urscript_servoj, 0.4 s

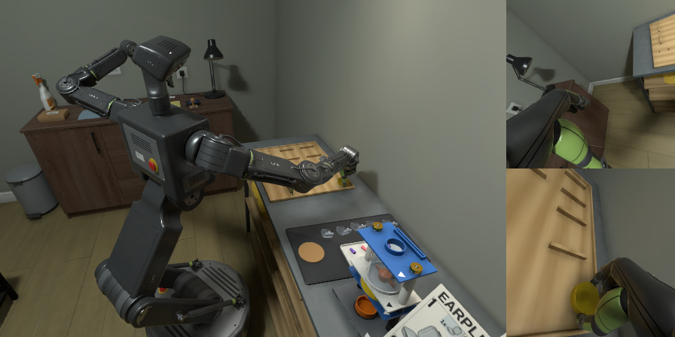R joints 58 33 -47 41 70 -49 -39, 668 -355 21, 7 -13 -99, 87 49 -1, 29, tips 15 17 125, 15 78 125, 6 43 69, -10 40 61, -21 39 55. L joints 62 115 -35 112 109 -75 7, 314 483 384, 0 0 -100, -100 0 0, 96, tips 15 12 123, 21 -106 124, 4 -106 125, -13 -107 122, -28 -104 102. Torso joints 395. Base. Camera -415 -793 815, 61 57 -55, 67 -74 -3
servoj([1.0097, 0.5685, -0.8219, 0.7123, 1.2220, -0.8586, -0.6721]) # right
rq_move(178) # right
set_thumb([0.015, 0.017, 0.125]) # right
set_index([0.015, 0.078, 0.125]) # right
set_middle([0.006, 0.043, 0.069]) # right
set_ring([-0.010, 0.040, 0.061]) # right
set_little([-0.021, 0.039, 0.055]) # right
servoj([1.0817, 2.0065, -0.6153, 1.9517, 1.8950, -1.3053, 0.1154]) # left
rq_move(0) # left
set_thumb([0.015, 0.012, 0.123]) # left
set_index([0.021, -0.106, 0.124]) # left
set_middle([0.004, -0.106, 0.125]) # left
set_ring([-0.013, -0.107, 0.122]) # left
set_little([-0.028, -0.104, 0.102]) # left
set_torso([0.395])
set_base([0.000, 0.000, 0.0000])

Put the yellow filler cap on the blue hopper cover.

servoj([1.0105, 0.5781, -0.8238, 0.7361, 1.2155, -0.8684, -0.6530]) # right
rq_move(217) # right
set_thumb([0.015, 0.032, 0.122]) # right
set_index([0.016, 0.063, 0.123]) # right
set_middle([0.006, 0.043, 0.065]) # right
set_ring([-0.010, 0.041, 0.057]) # right
set_little([-0.021, 0.039, 0.052]) # right
set_base([0.000, 0.000, 0.0001])
